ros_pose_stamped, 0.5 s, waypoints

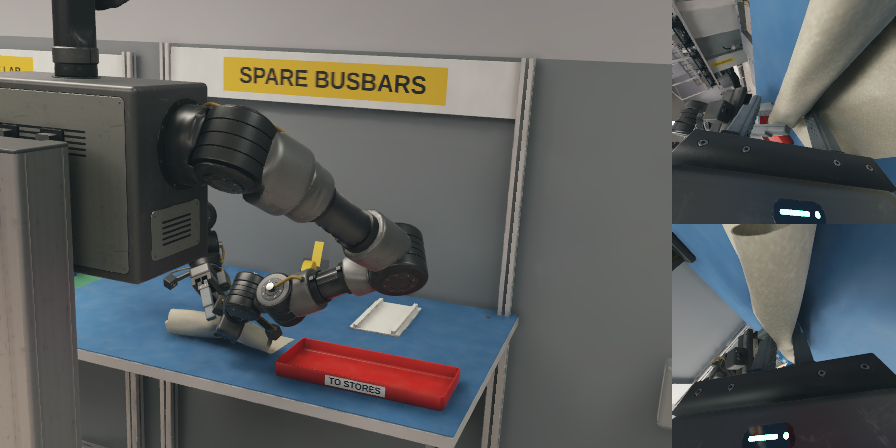R 457 -11 926, 58 57 -58, -71 0 -71, 21. L 455 14 927, -58 -57 -58, 70 1 -71, 62. Base. Camera -820 -798 1514, 89 38 -23, 40 -92 4
right_pose: {position: {x: 0.4569, y: -0.0111, z: 0.9256}, orientation: {x: -0.704, y: 0.543, z: -0.064, w: 0.453}}
right_gripper: {position: 0.0208}
left_pose: {position: {x: 0.4551, y: 0.0139, z: 0.9269}, orientation: {x: -0.539, y: -0.706, z: 0.454, w: 0.065}}
left_gripper: {position: 0.0625}
base: {forward: 0.0000, left: 0.0000, turn_left: 0.000}

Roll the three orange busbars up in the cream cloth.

right_pose: {position: {x: 0.4556, y: -0.0101, z: 0.9266}, orientation: {x: -0.706, y: 0.599, z: 0.039, w: 0.377}}
right_gripper: {position: 0.0000}
left_pose: {position: {x: 0.4530, y: 0.0157, z: 0.9244}, orientation: {x: -0.602, y: -0.706, z: 0.371, w: -0.037}}
